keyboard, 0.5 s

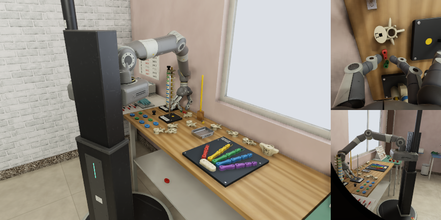R 147 599 1545, 2 99 -11, -91 -3 -42, 20, tips 0 -23 176, 30 124 157, 0 20 178, -30 123 158. Base. Camera 644, 0 37 93, 100 0 0

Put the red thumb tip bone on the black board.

> d1 f3 w2 q1
